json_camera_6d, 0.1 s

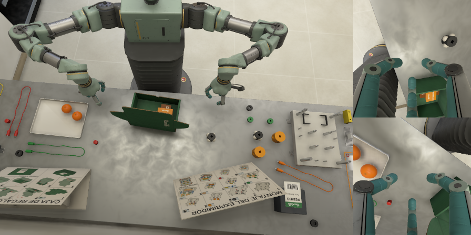R -400 -108 1091, -2 31 95, 100 8 -1, 66, tips 0 -41 147, 35 21 147, -36 21 147. L 197 -99 1073, -3 43 90, 27 87 -40, 44, tips 0 30 147, 26 -15 147, -26 -15 147. Base. Camera 1149, 2 -30 -95
{"right": {"position": [-0.400, -0.108, 1.091], "rotation": [0.074, -0.948, 0.308, 0.997, 0.076, -0.006], "gripper": 0.066, "thumb": [0.000, -0.041, 0.147], "index": [0.035, 0.021, 0.147], "middle": [-0.036, 0.021, 0.147]}, "left": {"position": [0.197, -0.099, 1.073], "rotation": [0.961, -0.234, 0.145, 0.273, 0.873, -0.404], "gripper": 0.044, "thumb": [0.000, 0.030, 0.147], "index": [0.026, -0.015, 0.147], "middle": [-0.026, -0.015, 0.147]}, "base": [0.000, 0.000, 0.000]}

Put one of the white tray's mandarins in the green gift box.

{"right": {"position": [-0.456, -0.081, 1.086], "rotation": [0.048, -0.950, 0.307, 0.999, 0.051, 0.002], "gripper": 0.066, "thumb": [0.000, -0.041, 0.147], "index": [0.035, 0.020, 0.147], "middle": [-0.036, 0.021, 0.147]}, "left": {"position": [0.196, -0.098, 1.073], "rotation": [0.961, -0.233, 0.145, 0.273, 0.873, -0.404], "gripper": 0.044, "thumb": [0.000, 0.030, 0.147], "index": [0.027, -0.015, 0.147], "middle": [-0.026, -0.015, 0.147]}, "base": [0.000, 0.000, 0.000]}
